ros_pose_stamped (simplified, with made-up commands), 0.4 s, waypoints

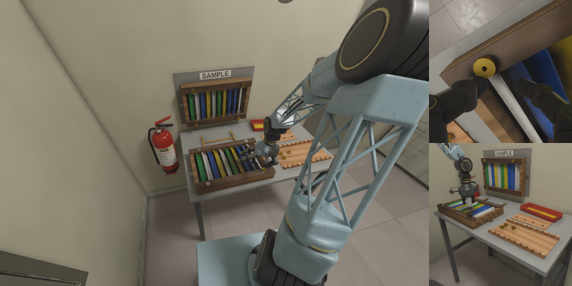R 525 -153 90, 0 0 -100, 45 89 0, 33, tips 0 -28 175, 30 124 157, 0 28 178, -30 124 157. Base. Camera 21 191 796, 71 -10 -70, -15 -99 0
pose: {position: {x: 0.5252, y: -0.1528, z: 0.0898}, orientation: {x: 0.229, y: 0.973, z: 0.001, w: 0.002}}
gripper: {position: 0.0328}
thumb: {thumb_x: 0.0000, thumb_y: -0.0277, thumb_z: 0.1751}
index: {index_x: 0.0303, index_y: 0.1243, index_z: 0.1569}
middle: {middle_x: 0.0000, middle_y: 0.0284, middle_z: 0.1780}
ring: {ring_x: -0.0303, ring_y: 0.1242, ring_z: 0.1571}
base: {forward: 0.0000, left: 0.0000, turn_left: 0.000}

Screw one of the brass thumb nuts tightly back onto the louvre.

pose: {position: {x: 0.4966, y: -0.1610, z: 0.0893}, orientation: {x: 0.230, y: 0.973, z: 0.001, w: 0.000}}
gripper: {position: 0.0375}
thumb: {thumb_x: 0.0000, thumb_y: -0.0330, thumb_z: 0.1764}
index: {index_x: 0.0303, index_y: 0.1242, index_z: 0.1573}
middle: {middle_x: 0.0000, middle_y: 0.0279, middle_z: 0.1780}
ring: {ring_x: -0.0303, ring_y: 0.1239, ring_z: 0.1574}
base: {forward: -0.0001, left: 0.0000, turn_left: 0.000}
